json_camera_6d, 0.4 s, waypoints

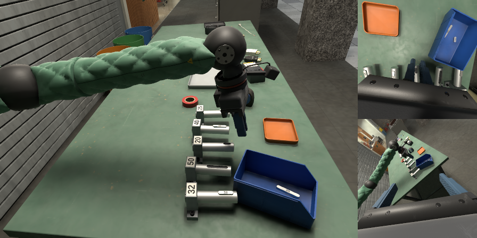R 66 129 -5, 23 -12 97, 85 50 -14, 110. L 160 26 559, 31 82 47, -35 56 -75, 13. Camera 454, -9 -81 -57
{"right": {"position": [0.066, 0.129, -0.005], "rotation": [0.470, -0.856, -0.215, 0.852, 0.504, -0.143], "gripper": 0.110}, "left": {"position": [0.160, 0.026, 0.559], "rotation": [0.883, -0.068, -0.465, -0.350, 0.564, -0.748], "gripper": 0.013}}

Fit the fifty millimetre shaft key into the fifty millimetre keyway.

{"right": {"position": [0.065, 0.128, -0.006], "rotation": [0.469, -0.857, -0.215, 0.852, 0.503, -0.145], "gripper": 0.110}, "left": {"position": [0.224, 0.097, 0.455], "rotation": [0.740, 0.126, -0.661, -0.626, 0.491, -0.606], "gripper": 0.013}}
